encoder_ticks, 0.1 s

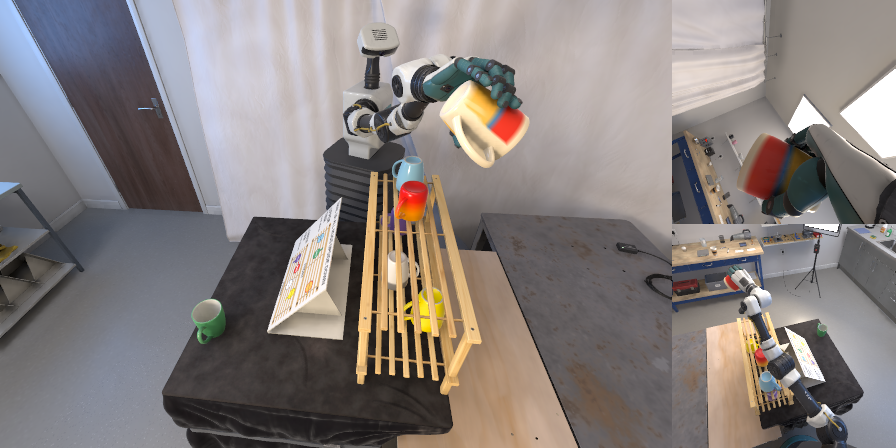R joints 108 42 34 -1 -37 -37, 504 -791 682, 45 -79 -41, 60 -8 80, 74, tips 16 1 125, 21 94 127, 4 86 126, -13 90 121, -28 92 108. Torso joints 431. Base. Camera 531 -1300 856, -38 68 -63, 88 48 -2
3273,2528,2429,2031,1622,1626,74,16,1,125,21,94,127,4,86,126,-13,90,121,-28,92,108,431,0,0,2048

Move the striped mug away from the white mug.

3228,2584,2454,2132,1605,1485,59,16,37,122,20,83,128,5,75,124,-13,91,121,-28,92,109,431,0,0,2048
